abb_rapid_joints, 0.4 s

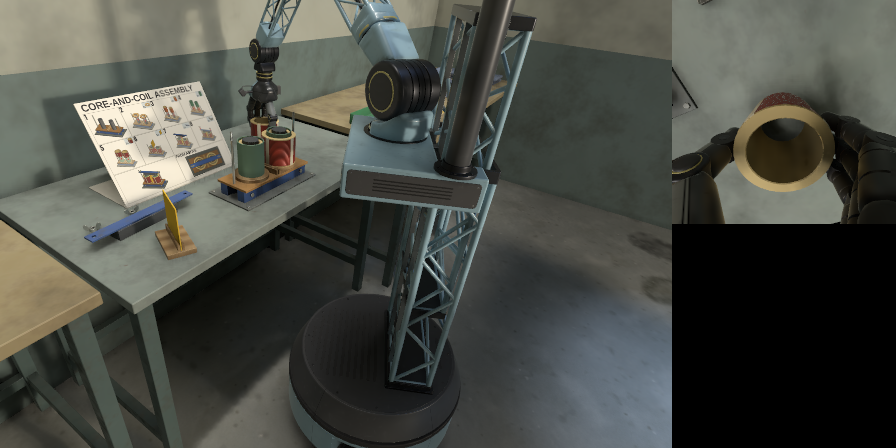R joints 51 46 4 98 -5 36 8, 532 -519 864, 1 0 -100, 62 -78 1, 105, tips 0 -66 176, 30 55 178, 0 63 178, -30 56 178. Torso joints 532. Base. Camera 137 994 1394, 4 -85 -53, -99 -10 8
MoveAbsJ [50.6,46.1,4.0,97.6,-4.8,36.0,7.6], vmax, fine, tool0;
g_MoveTo 105.4;
Set_thumb [0.0,-65.6,176.5];
Set_index [30.3,54.9,178.3];
Set_middle [0.0,63.1,178.2];
Set_ring [-30.3,56.0,178.3];
Set_torso [532.5];
Set_base [0.0,0.0,0.0];

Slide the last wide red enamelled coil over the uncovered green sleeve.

MoveAbsJ [49.3,34.7,5.5,104.5,-5.1,39.8,9.3], vmax, fine, tool0;
g_MoveTo 90.2;
Set_thumb [0.0,-40.4,175.4];
Set_index [30.3,44.1,177.6];
Set_middle [0.0,43.3,177.1];
Set_ring [-30.3,44.3,177.7];
Set_torso [533.7];
